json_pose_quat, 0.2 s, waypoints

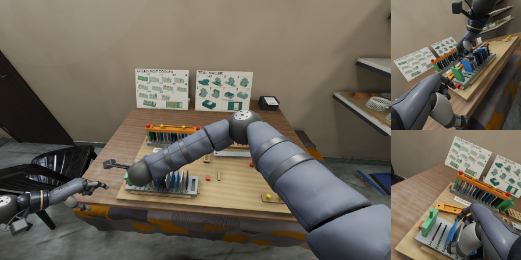R 494 136 901, 7 28 -96, 97 -25 0, 34, tips 15 12 124, 15 78 125, 6 44 63, -10 42 56, -22 42 51. L 436 315 882, 2 -43 -90, -69 65 -32, 47, tips 15 -4 124, 15 -88 126, 6 -43 74, -10 -40 66, -22 -39 59. Base. Head -10 41. Camera 133 -15 1436, 74 -13 -66, -18 -98 0
{"right": {"position": [0.494, 0.136, 0.901], "rotation": [0.091, -0.783, -0.604, -0.116], "gripper": 0.034, "thumb": [0.015, 0.012, 0.124], "index": [0.015, 0.078, 0.125], "middle": [0.006, 0.044, 0.063], "ring": [-0.010, 0.042, 0.056], "little": [-0.022, 0.042, 0.051]}, "left": {"position": [0.436, 0.315, 0.882], "rotation": [0.071, 0.363, -0.905, 0.208], "gripper": 0.047, "thumb": [0.015, -0.004, 0.124], "index": [0.015, -0.088, 0.126], "middle": [0.006, -0.043, 0.074], "ring": [-0.010, -0.040, 0.066], "little": [-0.022, -0.039, 0.059]}, "base": [0.000, 0.000, 0.000], "head": [-0.178, 0.721]}

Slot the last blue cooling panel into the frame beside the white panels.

{"right": {"gripper": 0.020, "thumb": [0.015, 0.017, 0.124], "index": [0.015, 0.073, 0.125], "middle": [0.006, 0.045, 0.063], "ring": [-0.010, 0.042, 0.057], "little": [-0.021, 0.041, 0.052]}, "left": {"index": [0.015, -0.089, 0.125], "middle": [0.006, -0.044, 0.073], "little": [-0.021, -0.039, 0.059]}}
